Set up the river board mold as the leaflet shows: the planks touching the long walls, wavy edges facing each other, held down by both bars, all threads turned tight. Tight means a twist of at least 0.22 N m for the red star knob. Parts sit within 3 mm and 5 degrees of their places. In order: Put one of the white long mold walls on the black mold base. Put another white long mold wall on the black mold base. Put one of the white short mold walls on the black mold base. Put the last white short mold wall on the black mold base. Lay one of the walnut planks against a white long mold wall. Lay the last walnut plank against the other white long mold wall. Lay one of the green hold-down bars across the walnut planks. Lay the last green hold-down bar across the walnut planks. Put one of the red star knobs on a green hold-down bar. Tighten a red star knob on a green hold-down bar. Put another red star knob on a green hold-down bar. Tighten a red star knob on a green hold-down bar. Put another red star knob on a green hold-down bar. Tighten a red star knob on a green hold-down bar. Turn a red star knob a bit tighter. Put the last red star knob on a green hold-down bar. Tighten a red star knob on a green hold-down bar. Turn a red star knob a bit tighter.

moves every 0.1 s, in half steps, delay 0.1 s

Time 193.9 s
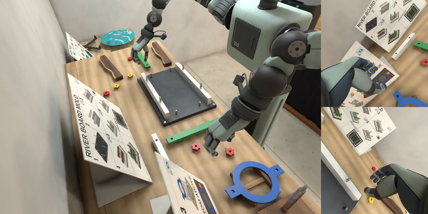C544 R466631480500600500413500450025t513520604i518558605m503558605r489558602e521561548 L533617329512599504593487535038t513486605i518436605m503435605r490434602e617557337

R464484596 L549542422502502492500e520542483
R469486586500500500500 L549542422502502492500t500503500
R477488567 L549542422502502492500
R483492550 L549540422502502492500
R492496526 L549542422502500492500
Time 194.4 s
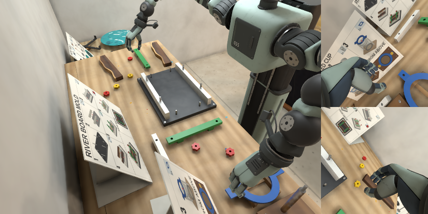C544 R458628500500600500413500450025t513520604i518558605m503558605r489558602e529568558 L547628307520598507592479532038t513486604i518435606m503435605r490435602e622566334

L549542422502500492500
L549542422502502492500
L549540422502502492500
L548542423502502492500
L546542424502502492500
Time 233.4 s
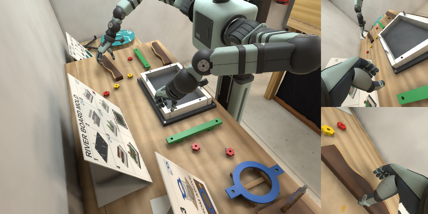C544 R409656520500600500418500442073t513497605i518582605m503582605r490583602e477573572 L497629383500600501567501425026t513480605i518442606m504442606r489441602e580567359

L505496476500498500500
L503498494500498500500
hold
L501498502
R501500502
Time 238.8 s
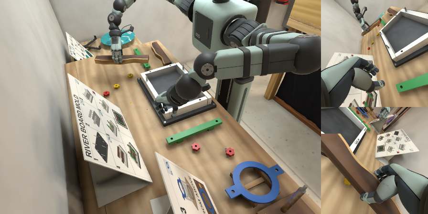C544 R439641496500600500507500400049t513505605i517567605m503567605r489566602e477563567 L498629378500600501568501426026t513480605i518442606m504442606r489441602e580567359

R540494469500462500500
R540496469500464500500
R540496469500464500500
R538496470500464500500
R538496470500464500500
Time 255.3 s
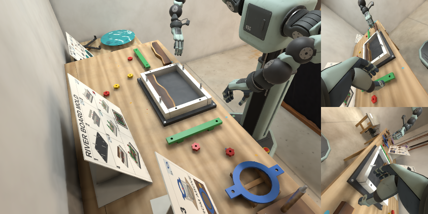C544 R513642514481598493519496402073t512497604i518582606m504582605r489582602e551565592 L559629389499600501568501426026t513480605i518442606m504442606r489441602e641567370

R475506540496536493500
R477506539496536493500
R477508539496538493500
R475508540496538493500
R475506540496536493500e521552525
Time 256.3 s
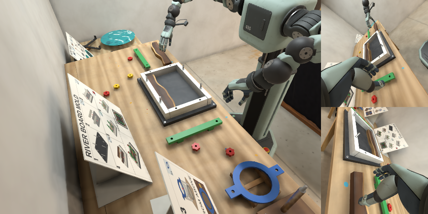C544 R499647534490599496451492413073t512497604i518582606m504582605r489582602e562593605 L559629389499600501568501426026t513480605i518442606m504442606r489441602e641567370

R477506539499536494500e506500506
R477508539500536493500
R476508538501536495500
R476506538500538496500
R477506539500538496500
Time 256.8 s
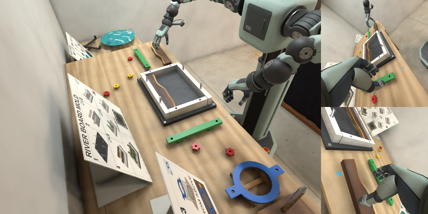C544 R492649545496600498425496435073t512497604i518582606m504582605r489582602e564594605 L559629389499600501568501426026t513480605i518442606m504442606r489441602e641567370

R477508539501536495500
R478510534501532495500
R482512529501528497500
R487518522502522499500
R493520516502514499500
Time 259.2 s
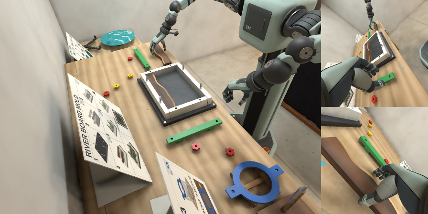C544 R487665552500600500408500461071t512498605i518581606m504582605r489581602e558588603 L559629389499600501568501426026t513480605i518442606m504442606r489441602e641567370

R503510501t500501500i500500499m500499500r500500499
Rt500501500i500501500r500499500
Rt500508500i500496500m500498500
Rt500499500i500499500m500499500r500498500
Rt500502500i500497500m500496500r500495500
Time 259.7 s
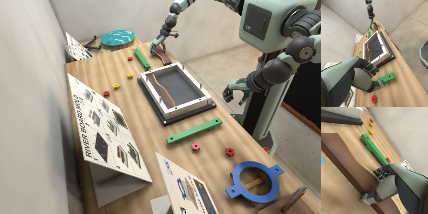C544 R487666552500600500408500462063t512504605i518578606m503580605r490579602e558587603 L559629389499600501568501426026t513480605i518442606m504442606r489441602e641567370

Rt500497500i500498500m500495500
Rt500498500i500497500m500495500r500495500
Ri500497500m500495500r500495500
Rt500498500i500497500m500495500r500495500
Rt500498500i500497500m500495500r500495500
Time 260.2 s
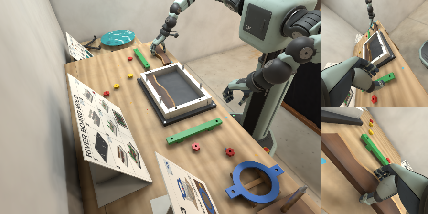C544 R487666552500600500408500462061t512500605i518575606m504573605r490572602e558587603 L559629389499600501568501426026t513480605i518442606m504442606r489441602e641567370

Ri500497500m500495500r500495500
Rt501498500i500497500m500495500r500495500
Ri500497500m500495500r500495500
Rt500498500i500497500m500501500r500495500
Ri500497500m500502500r500495500
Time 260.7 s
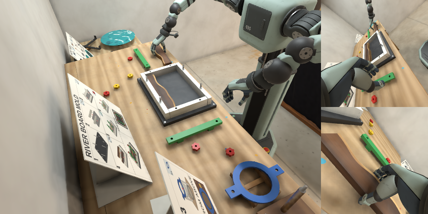C544 R487666552500600500408500461059t513497605i518570606m504567606r490565602e558587603 L559629389500600501568501426026t513480605i518442606m504442606r489441602e641567370

Rt500499500i500496500r500499500
Rt500499500i500496500r500501500
Ri500495500
Rt500499500i500494500
Ri500498500m500499500r500499500
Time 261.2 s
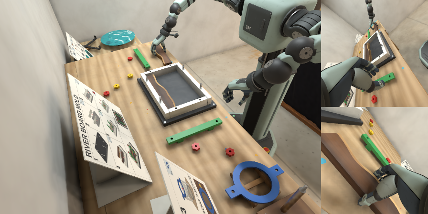C544 R487666552500600500408500462059t512495605i518565606m504569605r489565602e558587603 L559629389499600501568501426026t513480605i518442606m504442606r489441602e641567370

Rt500509502i500495499m500497500
Rt501520502i500490498m500494499r500497499
Rt501529500i499485496m500492498r500496499
Rt501527500i499484496r500496499
Ri499481495m500494498r500495499
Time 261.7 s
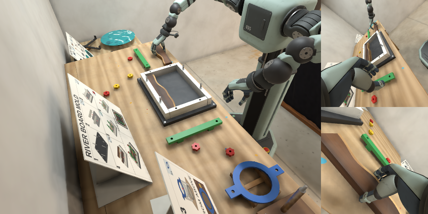C544 R487666552500600500408500461050t513502606i517564605m503565605r489563602e558587603 L559629389499600501568501426026t513480605i518442606m504442606r489441602e641567370

Rt500523499
Rm500494499
Rm500495499
R503494501
R503480501
R503460501
R503440498t499524499i500482496
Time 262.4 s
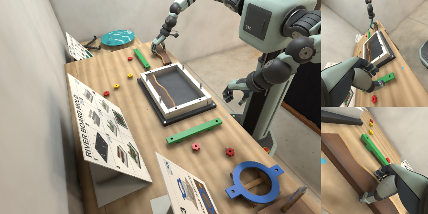C544 R487664552500600500408500461050t513501606i517563605m503564605r489562602e560589604 L559629389500600501568501426026t513480605i518442606m504442606r489441602e641567370

R504424495
R507410484
R513406467500498500500
R519418442
R526440422500498500500
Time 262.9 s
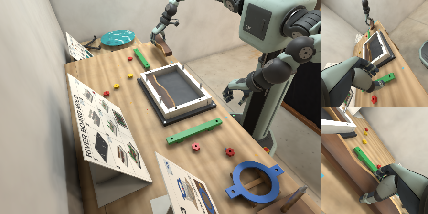C544 R488643547500600500408500461050t512501605i518563605m503564605r489562602e559584603 L559629390499600501568501426026t513480605i518442606m504442606r489441602e641567370

R529462408
R533482402500498500500
R533494399498496501500e449434437
R535498398
R536500400497498499500
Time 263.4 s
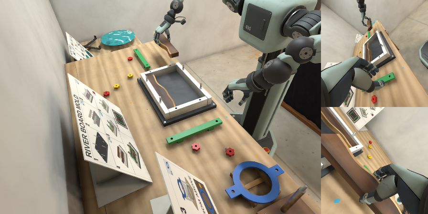C544 R496637523499600500409500459050t512501605i518563605m503564605r489562602e547563588 L559629389500600501568501426026t513480605i518442606m504442606r489441602e641567370

R536498400499496498500
R536498400
R536498400
R534500401497498499500
R534500401497496499500e476482393
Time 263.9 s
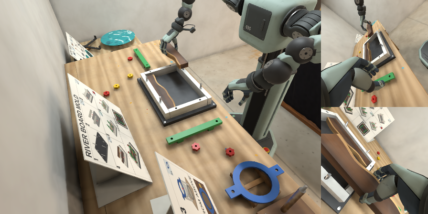C544 R505638496500600501409500458050t512501605i518563605m503564605r489562602e536550559 L559629389500600501568501426026t513480605i518442606m504442606r489441602e641567370

R535500403e484488391
R535500405500498500500e492490388
R534504404500498500500
R533512406
R530524422498498501500
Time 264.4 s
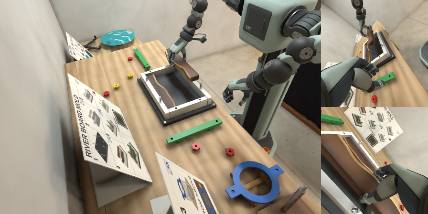C544 R514639469500600501410500456050t512501605i518563605m503564605r489562602e535548529 L559629389499600501568501426026t513480605i518442606m504442606r489441602e642567370

R524534442
R512538470
R504534491499498498500
R501524502
R502514503500500500500
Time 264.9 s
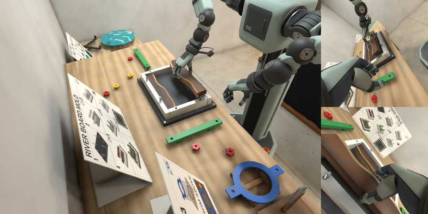C544 R517648458500600500411500455050t512501605i518563605m503564605r489562602e534554518 L559629389499600501568501426026t513480605i518442606m504442606r489441602e641567370

R502506503
R501500502
R501498502
hold
hold
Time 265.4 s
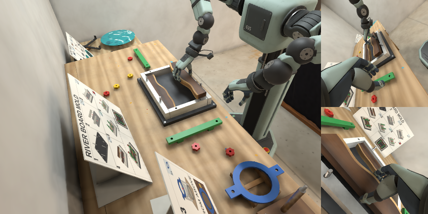C544 R517650458500600500411500455050t512501605i518563605m503564605r489562602e534555517 L559629389499600501568501426026t513480605i518442606m504442606r489441602e642567370

hold
hold
R500498504
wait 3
R496498505
R488498507499500503500i499483496m501496500r501496500
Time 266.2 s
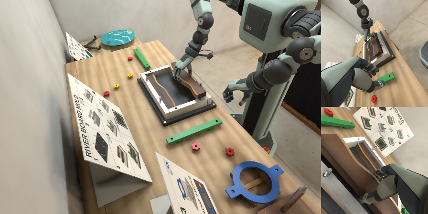C544 R517650459500600500411500455050t512501605i518563605m503564605r489562602e533555518 L559629389499600501568501426026t513480605i518442606m504442606r489441602e642567370

R483498507499502503500
R485500506499502503500
R491500505
R497498502498500501500
R499496503
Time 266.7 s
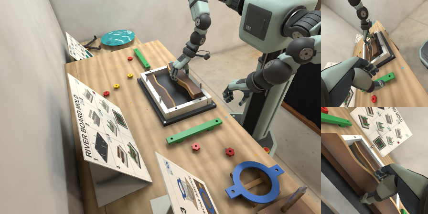C544 R513650459498600500410498456050t512501605i517563605m504564605r490563602e533556519 L559629389499600501568501426026t513480605i518442606m504442606r489441602e642567370

hold
hold
hold
R502496499
R503494498
R503500501
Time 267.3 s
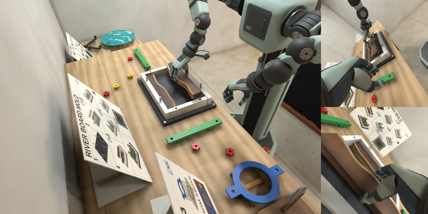C544 R513650459497600499410497456050t512501605i517563605m504564605r490563602e533556518 L559629389499600501568501426026t513480605i518442606m504442606r489441602e642567370

R502506503e492514502
R500508507e491514505
R498504508
R500502507
R504502502503500501500
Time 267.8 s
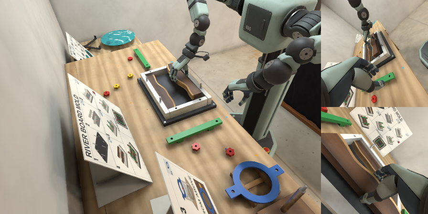C544 R513652460497600499410497456050t512501605i517563605m504564605r490563602e532558519 L559629389499600501568501426026t513480605i518442606m504442606r489441602e642567370

R504504500
R503504498503500501500
hold
hold
hold
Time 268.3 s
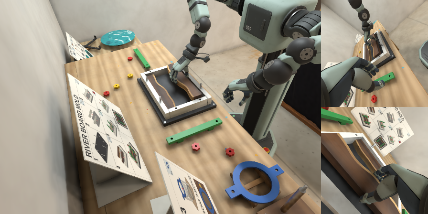C544 R513653459497600502410498456050t512501605i517563605m504564605r490563602e532558517 L559629389499600501568501426026t513480605i518442606m504442606r489441602e642567370

R502506503
R502514503
R499524503499500503500
R499528503
R502526503
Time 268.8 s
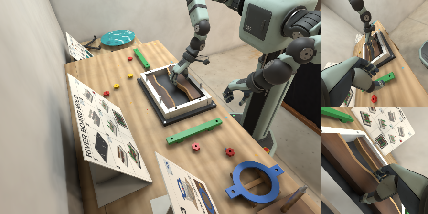C544 R513658459496600501411497455050t512501605i517563605m504564605r490562602e531562515 L559629389499600501568501426026t513480605i518442606m504442606r489441602e642567370

R502518503
R502512503
R501506502
Rt501523500i500484496m500496499r500495499
R502500503
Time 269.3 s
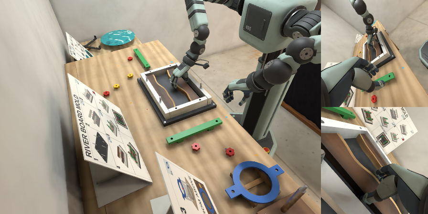C544 R513662459496600501410497456050t512501605i518563605m504564605r489562602e531564514 L559629389499600501568501426026t513480605i518442606m504442606r489441602e642567370

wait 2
Rt500512501i499492499m500498500r500498500
Rt499500500i499500500m500500501r500500501
Rt500499500i500501500m500501500r500501500
hold
Rt500500501i500500499m500501499r500501499
R501500502t500500501i500501500m500502500r500502500
R499498503501502495500
R497494502505500485500t500501500m500501500r500501500
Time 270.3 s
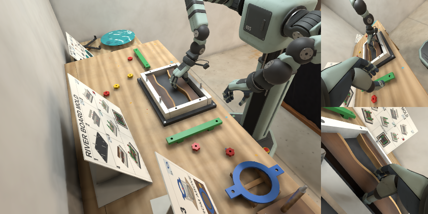C544 R513662460497600502410499456056t512497605i518566605m504567605r489565602e530564514 L559629389499600501568501426026t513480605i518442606m504442606r489441602e642567370

R495490499509500476500
R493488500512500470500
R493488500513500467500t500501500
R492488498513498467500
R492488498515498466500
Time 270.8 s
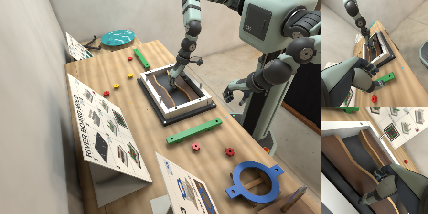C544 R512659459524596513414527457056t512498605i518566606m504567605r489565602e530563517 L559629389499600501568501426026t513480605i518442606m504442606r489441602e642567370

R493490500516498468500t500499500i500503500m500503500r500503500
R498492501511500475500t500498500i500506500m500507500r500507500
R509496507i500509500m500508500r500509500
R515498510501500497500t501500499r500508500
R518498510t501502500
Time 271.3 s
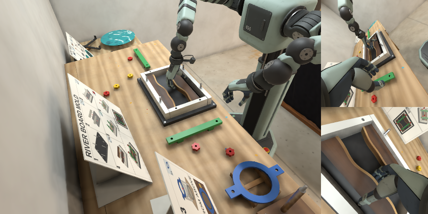C544 R513657460541589520421546460065t512497605i518574606m504574605r489574602e530564514 L559629389499600501568501426026t513480605i518442606m504442606r489441602e642567370

R518498510t500502499
R519500509t500502500
R519500509t500502500
R522498510t500502500
R518498510t500503500
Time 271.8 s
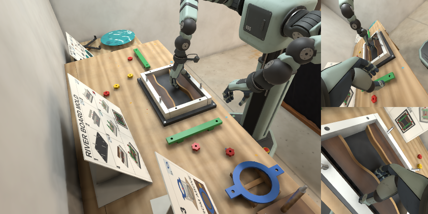C544 R518657462541589520420545460063t513500605i518576606m504576605r489576602e530563516 L559629389499600501568501426026t513480605i518442606m504442606r489441602e642567370

R511498507t500503500
hold
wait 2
Rm499500500
R505500504e497508502
R508500505
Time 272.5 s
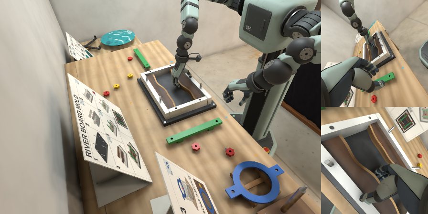C544 R519657462541589520420545460061t513503605i518576606m503576605r489576602e530563517 L559629389499600501568501426026t513480605i518442606m504442606r489441602e642567370

Rm500499500
R505498504i499498500
hold
Ri499497500m500498500
Rm501497500
Ri500496500
R494500501m501496500
R486496496i500496500
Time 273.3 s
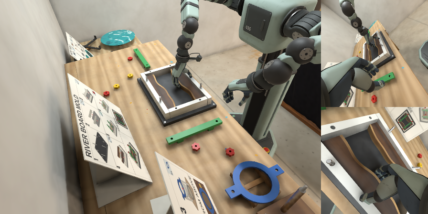C544 R519657462541589520420545460060t513503605i517576605m504576605r489576602e530563517 L559629389499600501568501426026t513480605i518442606m504442606r489441602e642567370

R486480496i500497500
R492462502i500497500m500498500r500499500
R492446518498500501500t500503500i500495500m499496500r500495500
R487442538496500505500m499495500
R472454563494500510500t500503500r500495500
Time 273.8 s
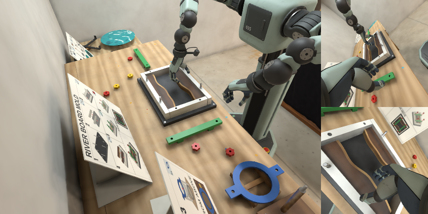C544 R516647465539590519420544459053t513505605i517569605m503570605r489572602e531557523 L559629389499600501568501426026t513480605i518442606m504442606r489441602e642567370

R455472582495500512500t500503500r500497500
R442488590494500513500t500503500
R433500588494498513500t500503500e491510584
R432506586494498513500t499500500
R432506589494500513500t500504500i500497500m500499500
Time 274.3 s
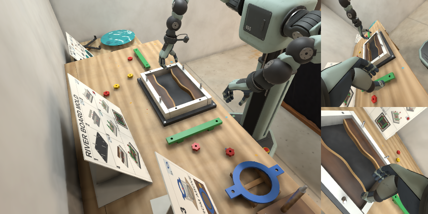C544 R500645487529595514416532456048t513508605i517569605m503568605r489569602e530555545 L559629389499600501568501426026t513480605i518442606m504442606r489441602e642567370

R433506588494500513500t500500499i501500500m501500500
R433506588495500515500i501500500
R435506590495498515500t500501500m500501500
R435506590493498516500t500501500i500501500
R433506588492500514500e511532561
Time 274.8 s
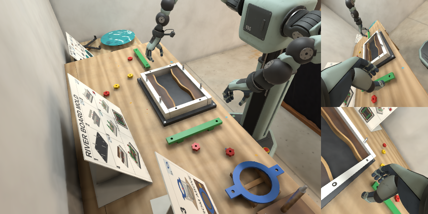C544 R481647510517598508413518454046t513510604i518568605m503569605r489569602e533560564 L559629389499600501568501426026t513480605i518442606m504442606r489441602e642567370

R433506588494500513500e511534554
R436508589495500515500
R439508585495500515500
R444510577495500512500
R451514566494500510500
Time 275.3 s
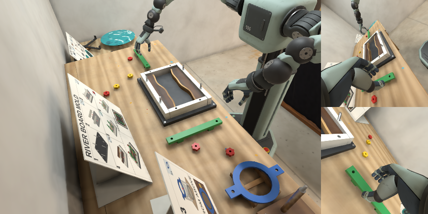C544 R463649532505600502412505453046t513510604i518569605m503569605r489569602e535568576 L559629389499600501568501426026t513480605i518442606m504442606r489441602e642567370

R466518548496498509500
R479520531
R490516515499500503500
R498512504
R501506502
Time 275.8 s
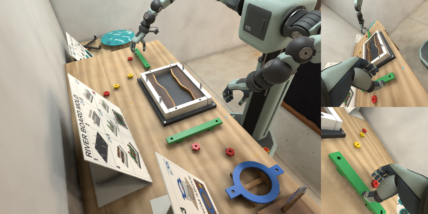C544 R457654539501600500412501452046t513510604i518569605m503569605r489569602e535573577 L559629389499600501568501426026t513480605i518442606m504442606r489441602e642567370

R501502502
hold
hold
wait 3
R503498498
hold
